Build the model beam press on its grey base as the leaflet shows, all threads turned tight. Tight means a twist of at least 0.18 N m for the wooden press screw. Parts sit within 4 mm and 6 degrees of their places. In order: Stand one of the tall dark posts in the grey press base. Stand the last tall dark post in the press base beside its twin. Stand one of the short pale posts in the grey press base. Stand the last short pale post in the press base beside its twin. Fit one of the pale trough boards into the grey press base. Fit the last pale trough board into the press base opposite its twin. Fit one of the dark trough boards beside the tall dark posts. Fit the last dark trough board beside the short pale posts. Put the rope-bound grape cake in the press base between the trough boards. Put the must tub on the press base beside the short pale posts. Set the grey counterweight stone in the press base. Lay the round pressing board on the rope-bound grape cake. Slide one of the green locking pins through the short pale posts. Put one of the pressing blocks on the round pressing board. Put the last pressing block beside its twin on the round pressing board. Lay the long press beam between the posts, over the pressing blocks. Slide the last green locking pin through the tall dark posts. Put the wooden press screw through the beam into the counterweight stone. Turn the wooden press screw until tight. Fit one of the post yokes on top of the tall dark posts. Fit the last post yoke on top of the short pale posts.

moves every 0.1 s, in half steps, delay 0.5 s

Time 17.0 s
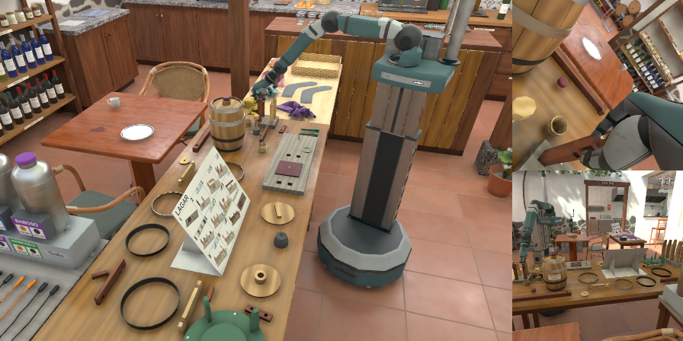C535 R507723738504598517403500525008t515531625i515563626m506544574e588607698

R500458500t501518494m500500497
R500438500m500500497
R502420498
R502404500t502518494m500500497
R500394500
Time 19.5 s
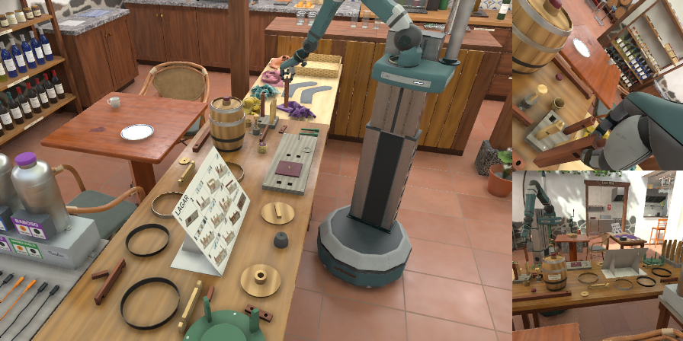C535 R543691732506599516405500532006t515532624i516561625m506545562e606562694

R497500492 B535502551
B541502560
B546503566
B550503572
B552504573
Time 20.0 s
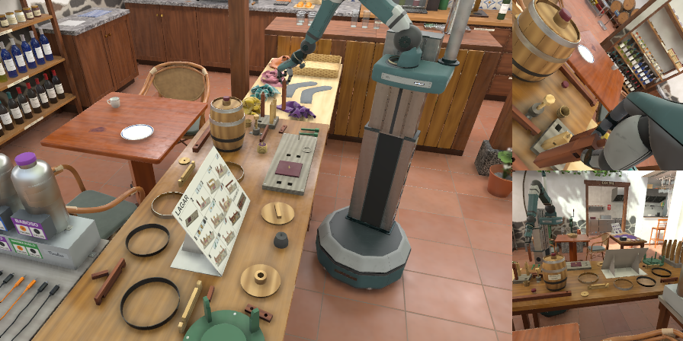C535 R535691717504599516403500526006t515532624i516561625m506545562e601562683

R500498498 B553504574
B551503571
B546503565
B541503560
B536502550
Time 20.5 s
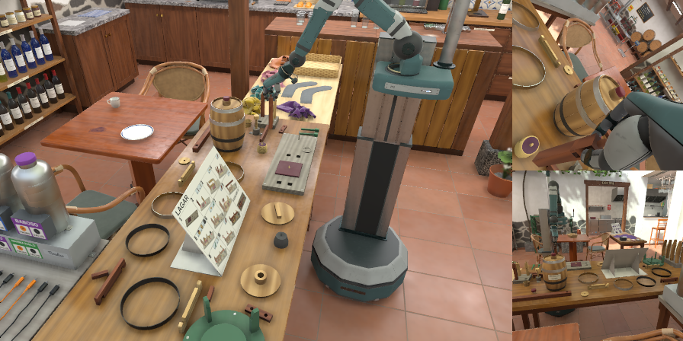C535 R517691657500599517400500500006t515532624i516561625m506545562e589562642

B528501537
R501500503 B519501526
R500500504 B509501514
R499500506 B506501500
B512500487
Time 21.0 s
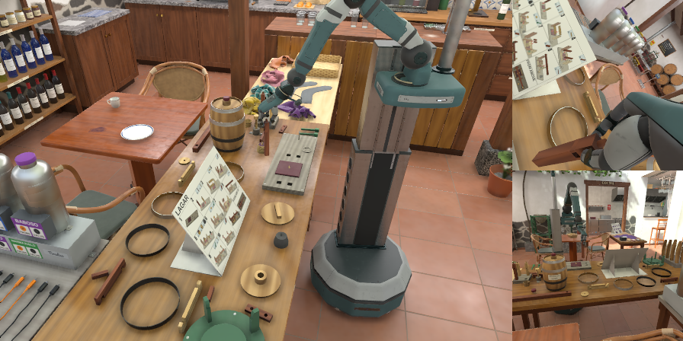C535 R514691598496599517403500476006t515532624i516561625m506545562e587562601

B525500473
B539499460
R501500494 B550498449
B556497441
B560497437
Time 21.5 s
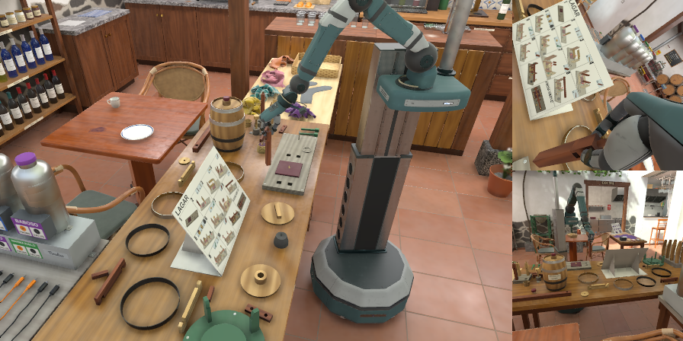C535 R514691588495599516404500473006t515532624i516561625m506545562e588562592

B562497436
B561496437
B557497440
B550497449
B541498458
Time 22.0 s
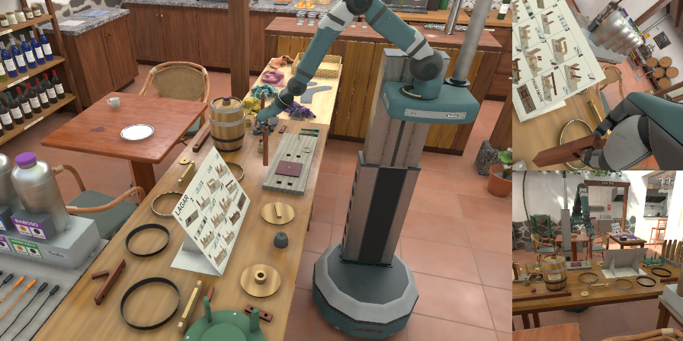C535 R511691587499599517400500491006t515532624i516561625m506545562e584562578

B529498470
B516499485
R502498502
hold
hold
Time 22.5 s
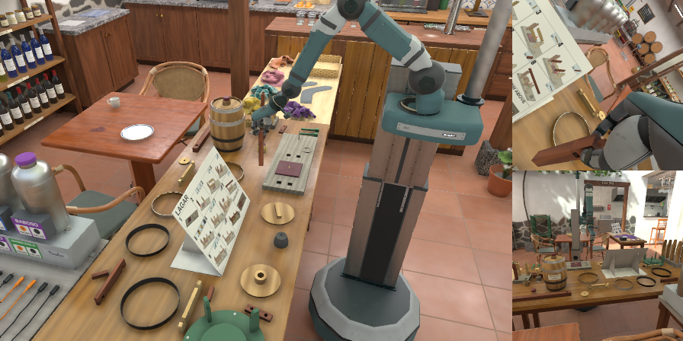C535 R507691588502598517401500512006t515532624i516561625m506545562e576562564

hold
hold
hold
Rt503518494
R500500500
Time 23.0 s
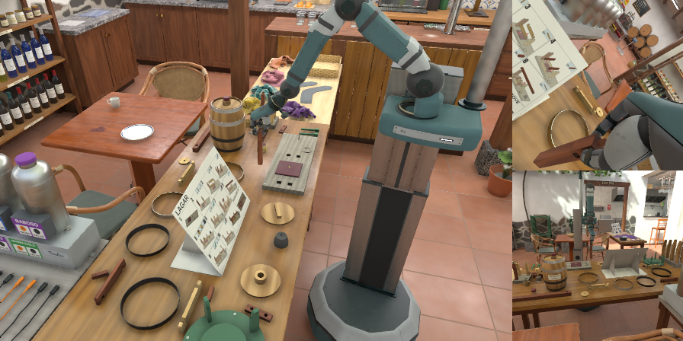C535 R506691588503599517401500515006t515532624i516561625m506545562e575562562

hold
hold
R536520503500504500500 B500500500
R572540505500506502500
R588550504500508502500
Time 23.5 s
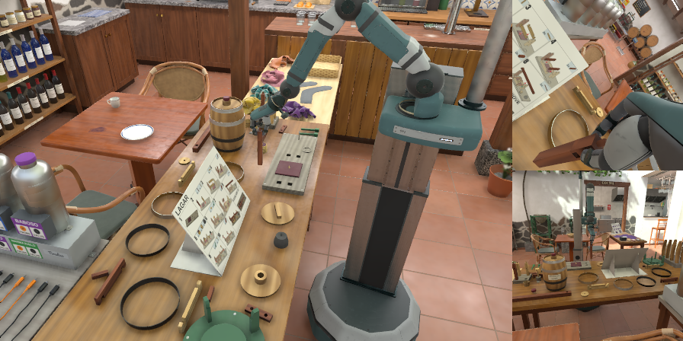C535 R506691588503599517401500515006t516532624i516561625m506545562e575562562

R590552502500508502500
R590552498502508502500
R588552498502508502500
R574544497500508500500
R558534497500506500500
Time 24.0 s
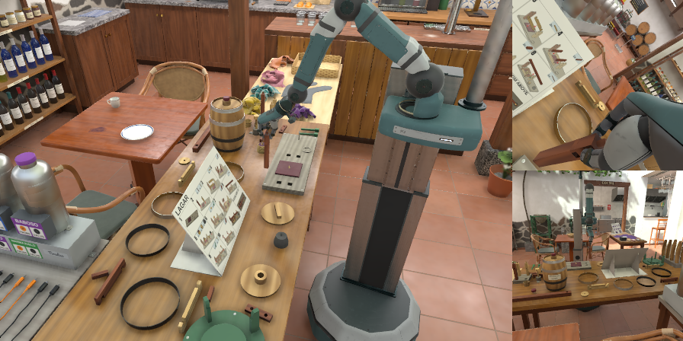C535 R519698588502599517402499519006t516532624i516561625m506545562e575564565

R534518497
hold
hold
R500500502
hold
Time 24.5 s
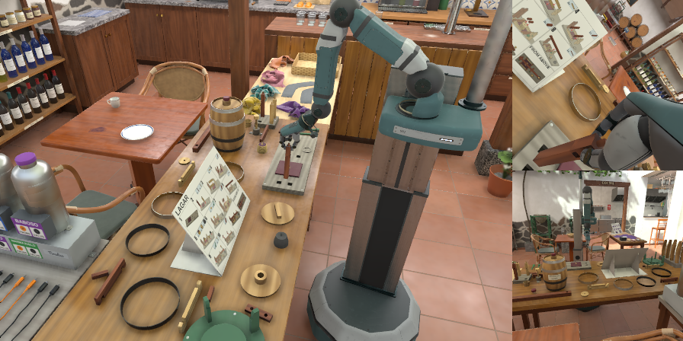C535 R539711587502598517403497526006t516532624i516561625m506545562e573571571

hold
R500512500502498498500
R498524500502496498500
R498524500502496498500
R500520498
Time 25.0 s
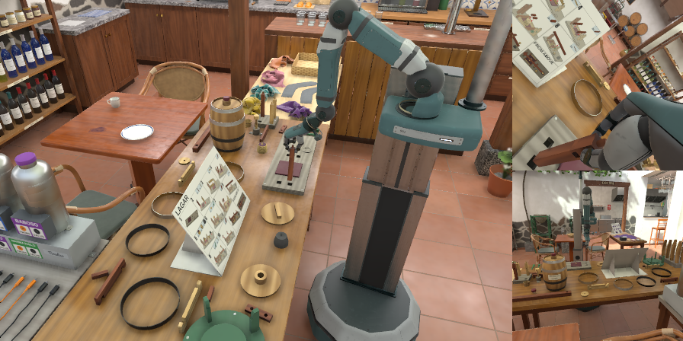C535 R541711587502598518403497526006t516532624i516561625m506545562e573572572

R500510498
hold
R500500500
hold
hold
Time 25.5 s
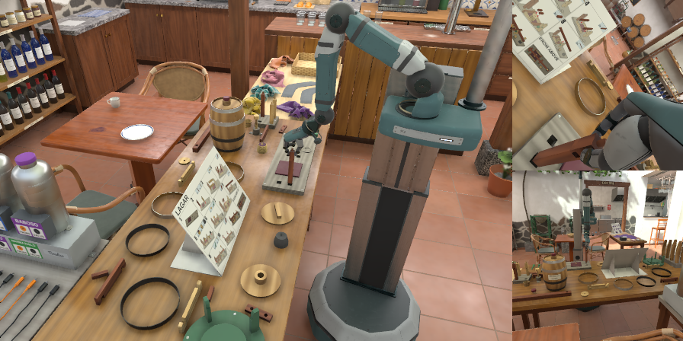C535 R541716587503598519403499523006t516532624i516561625m506545562e570576573

R500504500
R500508500
R500510500
R500510500
R500510500
R500510500
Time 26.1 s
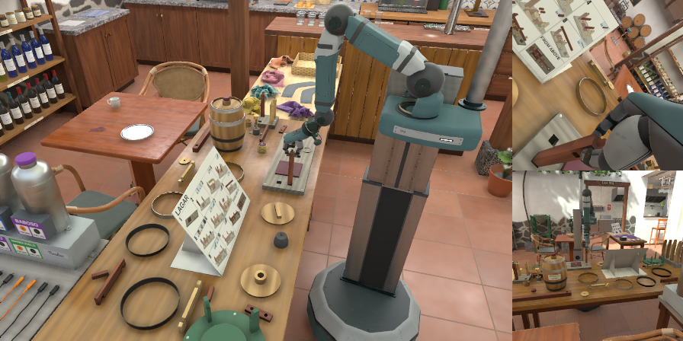C535 R541717587503598519403499523006t516532624i516561625m506545562e570577573

R500510500
R500508500
R500508500
R500510498
hold
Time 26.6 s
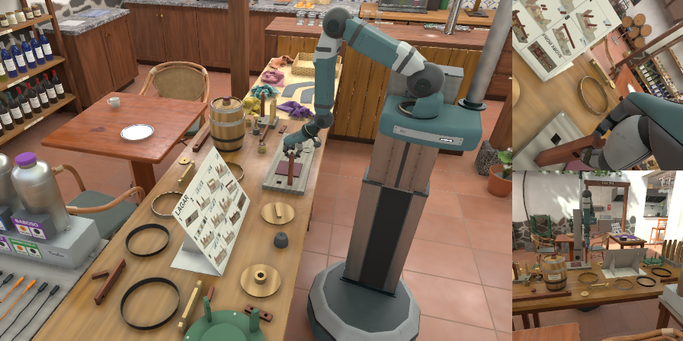C535 R541720587503598519403499523006t516532624i516561625m506545562e569580573

hold
hold
Rt501514496i502487496
Rt500505499i500495499
Rt500499500i500501500
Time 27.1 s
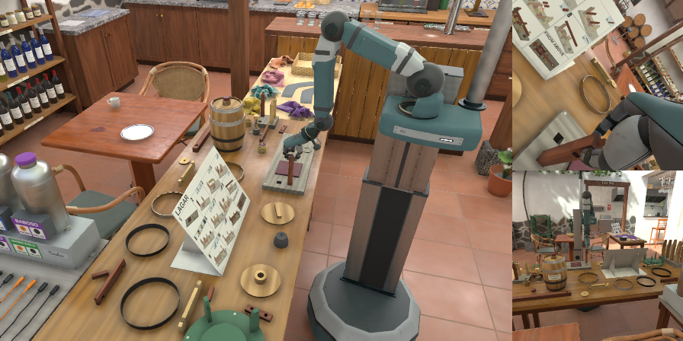C535 R541722587503598519403499523006t516532624i516561625m506545562e568582574

Rt500497500i500503500
Rt500495500i500504500
hold
Ri500502500m500499503
Ri500502500m500498507
Rt500499500m500499508
Rm500500507
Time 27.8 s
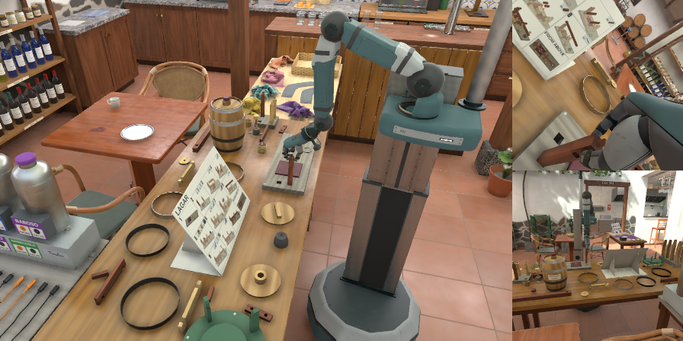C535 R541722587503598519403499523011t516529624i515565625m506545562e568582574

Rm500500505
R500490500m500500502
R500478500m500500502
R502466500
R500458500
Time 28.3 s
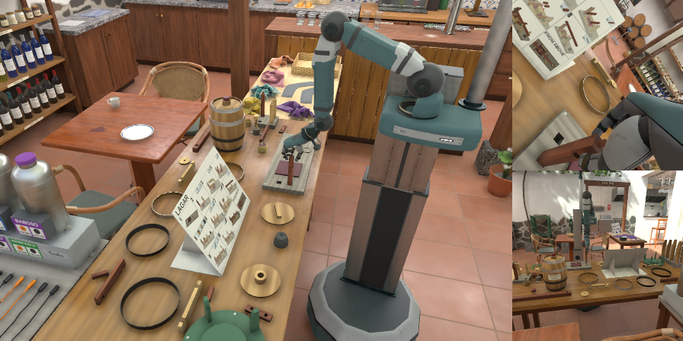C535 R541722587503598519403499523015t515526624i515568626m507543571e568582574

R500458500
R500462500
R500476500
hold
hold
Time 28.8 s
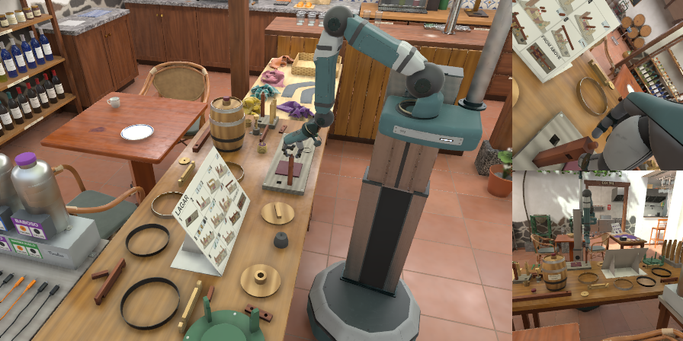C535 R541715587503598519403498523015t515526624i515568626m507543574e571575572

R500500500
hold
hold
hold
hold
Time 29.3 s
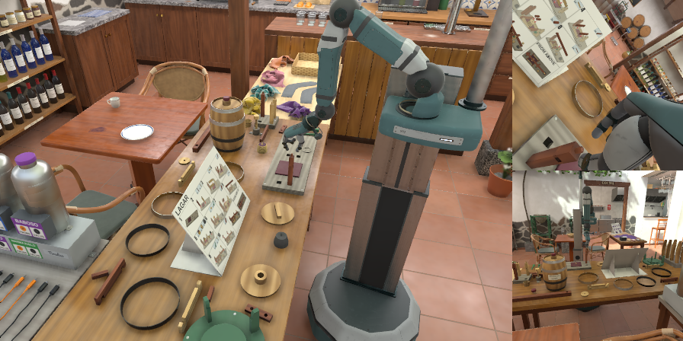C535 R541710587503598519403499523015t515526624i515568626m507543574e573570571

R500498500e504498498
Re508498496
Re510500494
Re512500494
Re514500492
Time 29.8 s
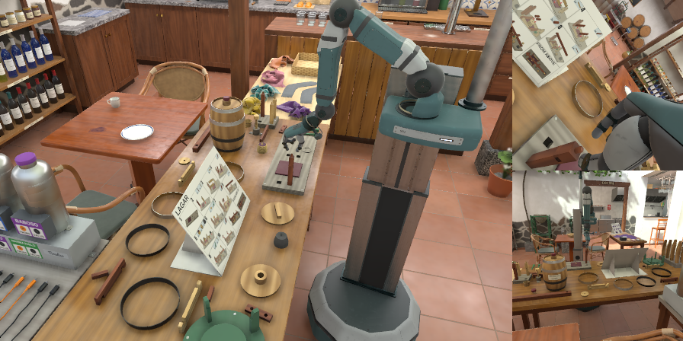C535 R541710587503598519403499523015t515526624i515568626m507543574e573570571

Re518500490
R500498500e520500488
Re524502488
Re526502486
Re528504485
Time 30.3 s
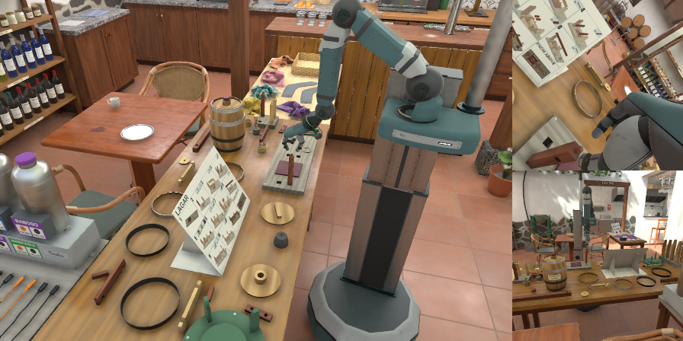C535 R541710587503598519403499523015t515526624i515568626m507543574e576570570

Re530504485
Re532506485
Re532508483
Re532508483
Re532510483
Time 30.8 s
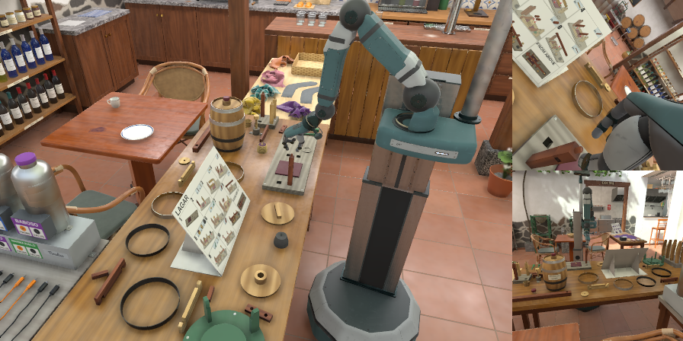C535 R541710587503598519403498523015t515526624i515568626m507543574e583571566

Re534512483
Re534514483
Re534514483
Re534516483
Re534518483
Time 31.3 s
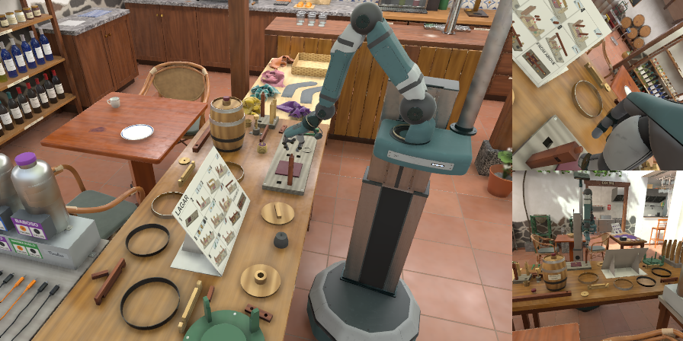C535 R541710587503598519403498523015t515526624i515568626m507543574e591574562

Re530516485
R500500500e524514488
R500502500e518514490
Re516512492
hold
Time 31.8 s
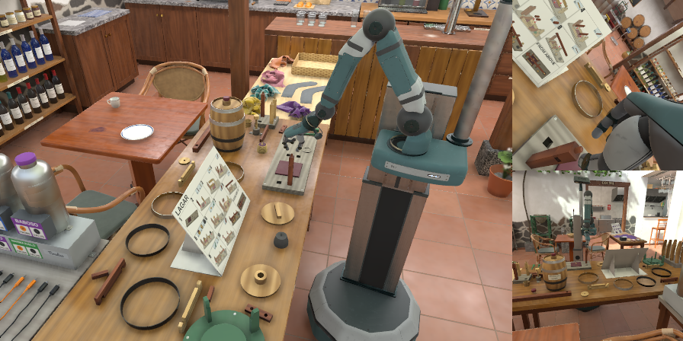C535 R541710587503598519403498523015t515526624i515568626m507543574e601578557

Re508506496
hold
hold
hold
hold
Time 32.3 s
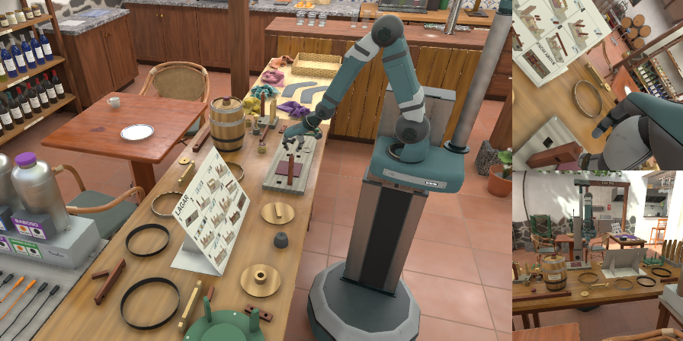C535 R541710587503598519403498523015t515526624i515568626m507543574e606581554

R474502514t500494500i500506500
R446502525t500493500
R425502535498500498500
R413500538
R409500540
R407500540
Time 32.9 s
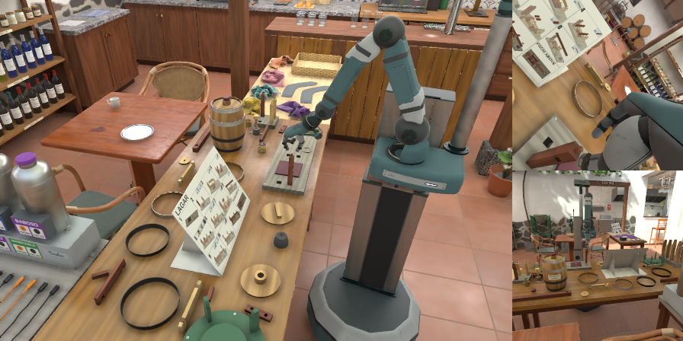C535 R540710587503598519403499523015t515526624i515569626m507543574e605582554

R407500538
R407500538500500500500
R409500538
R413500536
R427502531500500502500
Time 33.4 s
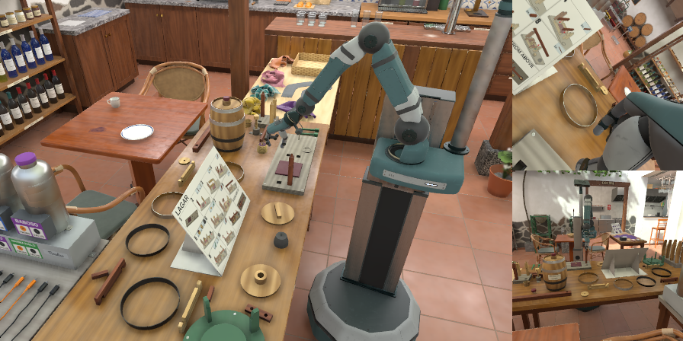C535 R518710597504598518403500523025t515519624i515574626m507543574e593590560

R444500523
R470500511
hold
R500498500
hold
